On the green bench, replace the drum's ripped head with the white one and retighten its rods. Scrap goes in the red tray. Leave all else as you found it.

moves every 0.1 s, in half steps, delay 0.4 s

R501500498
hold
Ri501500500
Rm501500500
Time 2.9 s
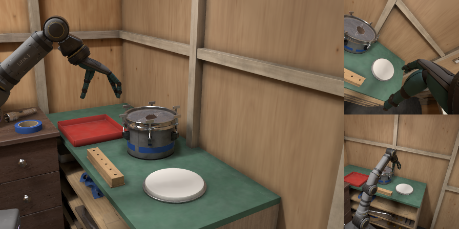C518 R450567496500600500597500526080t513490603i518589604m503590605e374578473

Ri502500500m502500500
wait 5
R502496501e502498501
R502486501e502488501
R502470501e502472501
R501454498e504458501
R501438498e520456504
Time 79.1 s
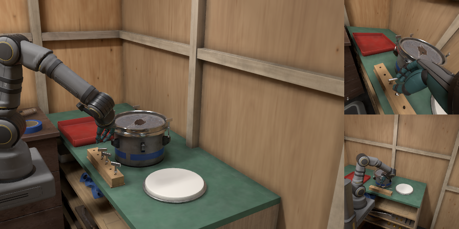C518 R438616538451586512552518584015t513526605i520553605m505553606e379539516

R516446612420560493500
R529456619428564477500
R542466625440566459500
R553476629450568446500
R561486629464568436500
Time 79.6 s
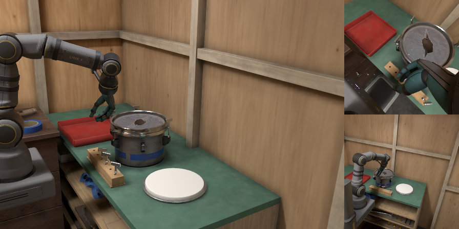C518 R434600553432572485562567542015t513525605i520553605m505553606e378539520

R570494628477566427500
R575502625492564422500
R581510619503560419500
R580516610515554421500
R576522596521546427500
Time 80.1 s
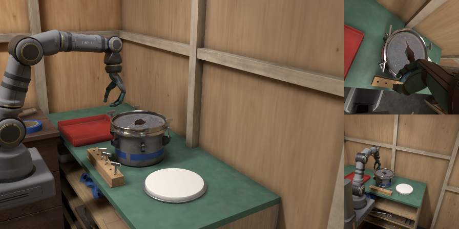C518 R445596579453587485588545485015t513525605i520553605m505553606e387543532

R561530572521532442500
R544534546517522461500
R524528523509512478500
R513518506
hold
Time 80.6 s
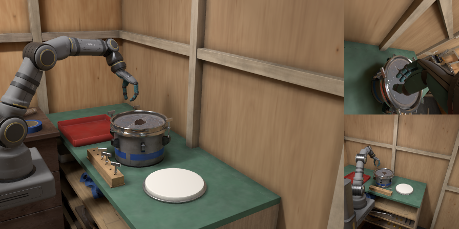C518 R461599601499600501589501454015t513525605i520553605m505553606e391550546

hold
hold
hold
hold
hold
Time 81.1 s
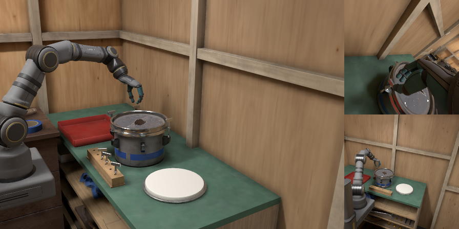C518 R465603604509599505586495449015t513525605i520553605m505553606e391551549

hold
R501498496
hold
hold
R503500499
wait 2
R501510498
R499522497
R499532496
R499536496500494500500
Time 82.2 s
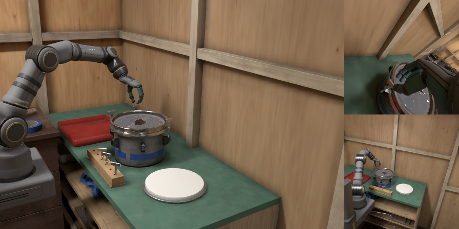C518 R465603603509599505586495449015t513525605i520553605m505553606e391551549

R501526496500476500500
R501514496500454500500
R503504497502436501500
R504498495502428501500
R506498496502424501500
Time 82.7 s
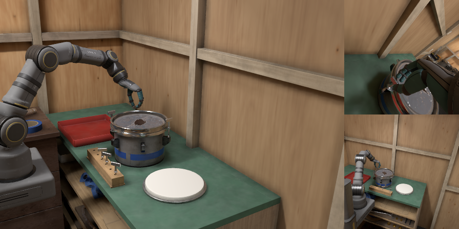C518 R465608603509599505587494452015t513525605i520553605m505553606e391551548

R504498495500424500500
R506498494500424500500
R506498494500424500500i500499500
R508500496500424500500t497502499
R508500496500424500500t495502499
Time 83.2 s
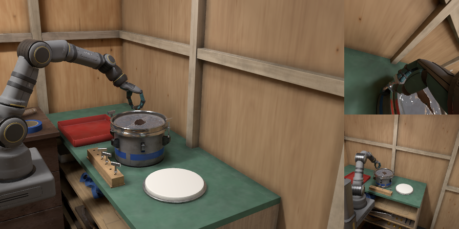C518 R465609603505600509600495497016t514525605i520554605m505553606e388545538

R509500497500424500500t493503499i500497500
R509500497502424501500t492503499i500496499
R511498499502424501500
R510496501502428501500t496502499i500500499
R508496502502446501500i500501500
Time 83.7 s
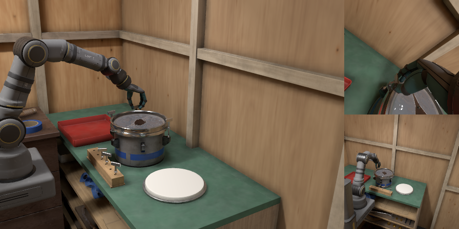C518 R466609602500600509588496547016t516525605i520555606m505553606e390543530

hold
R502498501t500501500
hold
Rt501501500
Rt502501500
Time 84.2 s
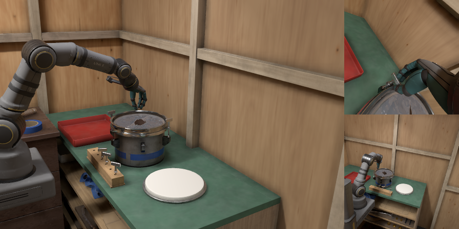C518 R467609602496600509561495579014t510526604i520553605m505553606e398545525

Rt502500500
Rt502500500
R499498502
hold
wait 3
R518498504t500494500i500506500m500506499
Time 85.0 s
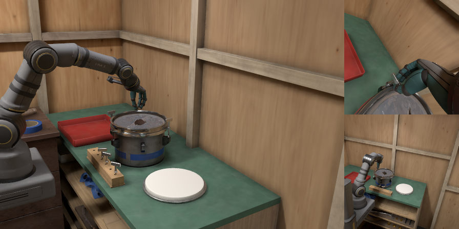C518 R467609603496600509559495580014t512526604i520553605m505553606e399546525

R532496510t500492500i500508500m500508499
R542496526
R540496538t500496500m500503500
R519498550
R496498551t500501500
R468498540
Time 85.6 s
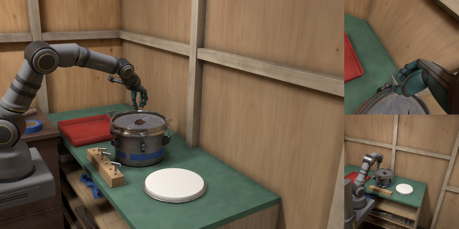C518 R469608604496599509559495580027t513519605i520559605m505559605e402548526

R453498521t501503499
R451498490
R458500468t502502500
R482500450t502500501
R508500448t502498501
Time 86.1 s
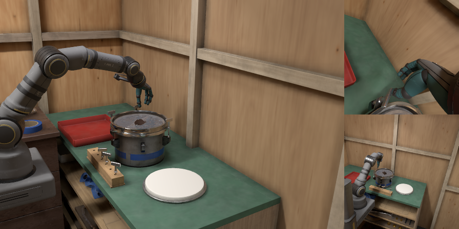C518 R470608612496600509559495580031t511516604i520561605m505560605e403550531

R536500461
R550500481t499496500
R552500508t498497500
R542498532t496499500
R516498547
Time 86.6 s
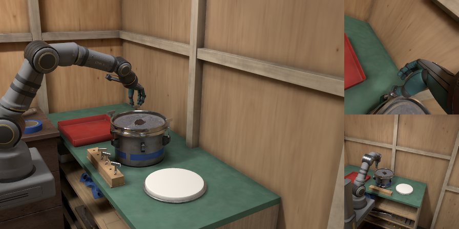C518 R465608606496600509559495580027t515521604i520561605m505560605e399546526

R490498551t498502500
R463498536t499503500
R450498513t501504500
R450498486
R464498463t503501500
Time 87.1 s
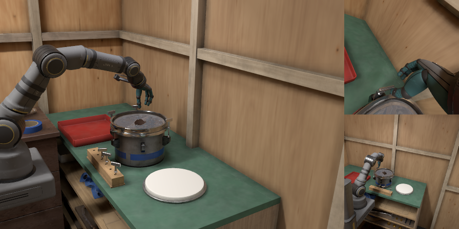C518 R473608610496600509559495580033t512515605i520561605m505560605e405551531

R491500451t503499500
R517500449
R541500465t501497500
R553500486t499496500
R549500516
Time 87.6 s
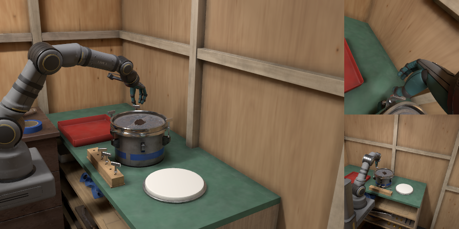C518 R465608610496600509559495580027t512521604i520561605m505560605e398546528

R536500539t497499500
R507498551t497501500
R482498549t498503500
R459498529
R449498507t501504500
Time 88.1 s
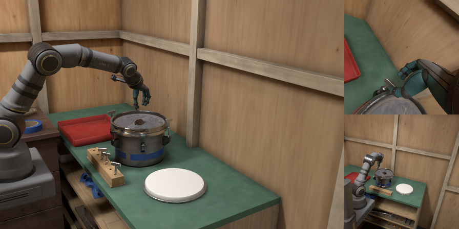C518 R472608606496600509559495580033t514515604i520561605m505560605e404549529

R454498479
R469500459t503501500
R496500448t503499501
R522500450t502497501
R543500470t500496501
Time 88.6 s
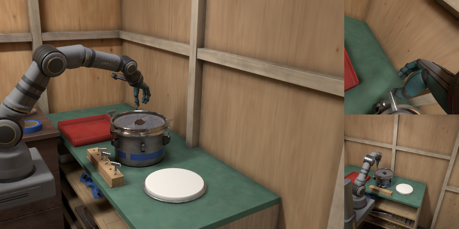C518 R467607613496600509559495580028t510520604i520561605m505560605e401548530

R554500494
R547500524t497498500
R530500543
R500498551t498502499
R475498545
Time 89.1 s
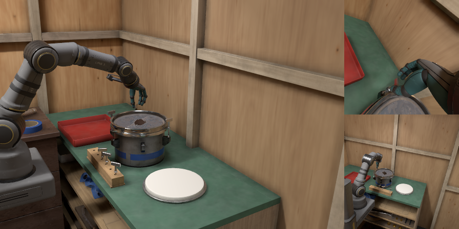C518 R468607605496600509559495580030t515518605i520561605m505560605e401547527

R454498525t500503499
R448498500
R457498471t502502500
R476500452t503500500
R505500451
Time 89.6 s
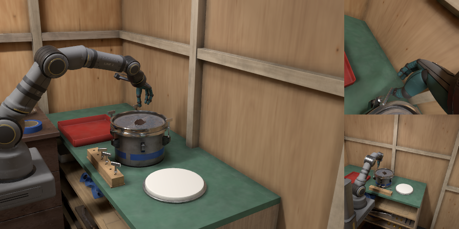C518 R471607612496600509559495580031t511517604i520561605m505560605e403550532

R528500459t501497500
R531500474t500496501
Rt499498500
Rt499499500
Rt499500500
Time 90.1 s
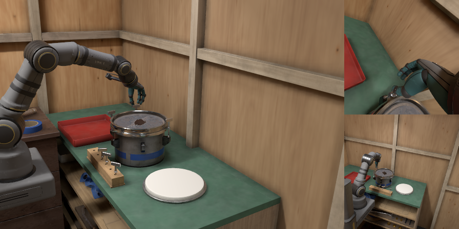C518 R465607607496600509560495580027t514520604i520561605m505560605e398546527

hold
hold
R488500498t500504500i500496500m500496500
R478502497
R478502495t500504500i500496500m500496500
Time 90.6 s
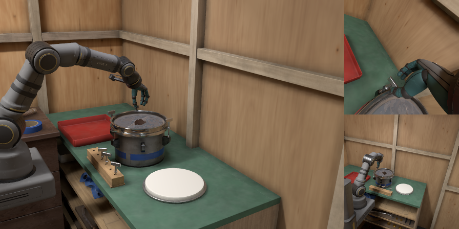C518 R468607604496600509559495580030t513518604i520561605m505560605e400547527

R487502496t500504500i500496500m500496500
Ri500496500m500496500
Rt500504500i500496500m500496500
R500500500i500496500m500496500
Rt500504500i500495500m500496500
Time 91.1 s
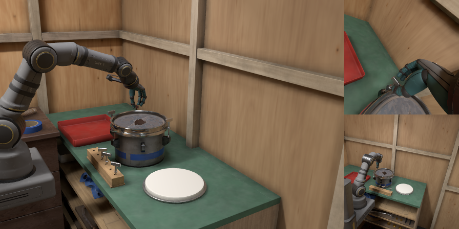C518 R465608604496600509559495580021t513522604i520556605m505556605e397545526

Rt500504500i500495500m500496500
Rt500504500i500495500m500496500
Rt500504500i500495500m500496500
Rt499504500i500495500m500496500
Rt500499500i500498500m500495500
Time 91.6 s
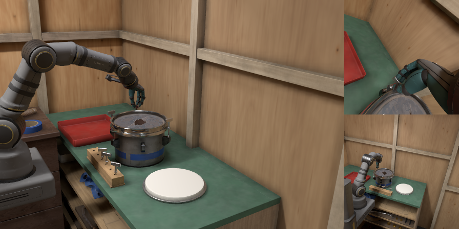C518 R465608604496600509559495580009t513528604i520549605m505549605e397545526

Rt500503499i499498499m500499499
Rt501507497i498496498m500498498
Rt501512496i498495498m499497498
Rm499496498
R501500498500494500500
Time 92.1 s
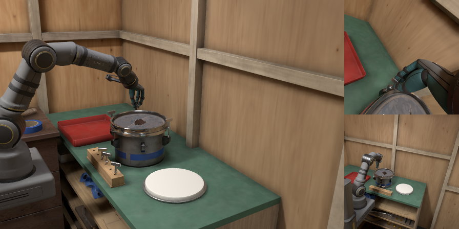C518 R465608604496600509559495580003t513529605i520545606m506545606e397545526

R503498499500468500500i499494498
R503494499502444501500
R503476499502446501500
R503452499502464501500
R500430500
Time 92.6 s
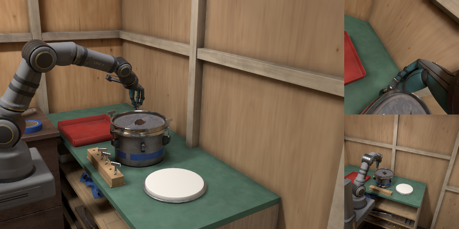C518 R465608604496600509556495583002t513531604i520545606m505546605e398546526

R500418500499498502500
R501424498494514517500
R502434494487530534500
R499444489480546548500
R497450484473558557500
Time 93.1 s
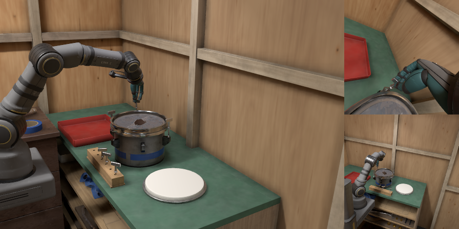C518 R465599604493599508535495594002t513531604i520545606m505546605e403548524

R488454473469566557500
R481460462465572556500
R472468449461576550500
R467476441459578543500
R460484435457580536500
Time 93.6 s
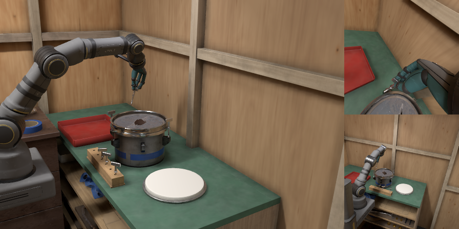C518 R464587602465594502558520579001t513531604i520545606m505546605e406552531

R456492429457582530500
R451500423455584523500
R448508420454584519500
R447516418453586510500
R445524417451586503500
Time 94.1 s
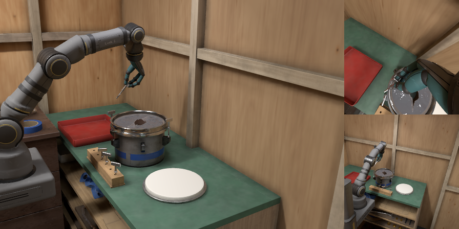C518 R456582591440580504577557530001t513531604i520545606m505546605e404551533

R444534419451584495500
R445542423451584488500
R447552428451582482500
R450560433452582474500
R455570439454580468500
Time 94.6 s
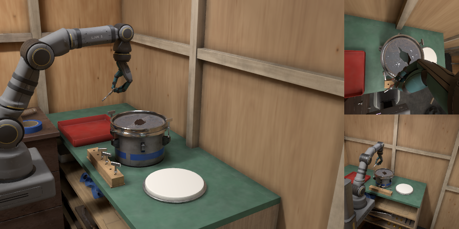C518 R445585575440579516571561464001t513531604i520545606m505546605e391543529

R456578446454578460500
R464588457458574455500
R469594467460570449500
R476598477463564446500
R481596488467558447500
